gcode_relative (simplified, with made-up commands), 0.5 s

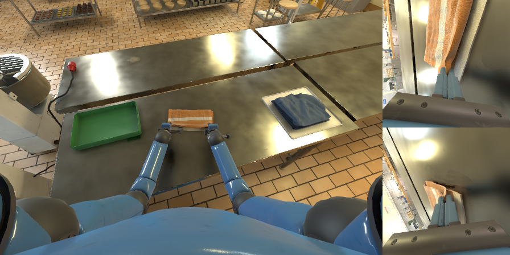R 635 -122 34, 79 1 -62, -62 2 -79, 5. L 643 141 33, 79 -3 -61, -61 2 -79, 5. Base. Head 0 57. Camera 100 0 855, 54 0 -84, 0 -100 0

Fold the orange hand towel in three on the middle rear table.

T1 G91 G1 X-13.1 Y-0.1 Z-1.9 A0.0 B0.2 C0.0 S20.7
T2 G91 G1 X-12.6 Y0.1 Z-2.0 A0.0 B0.2 C0.0 S20.9
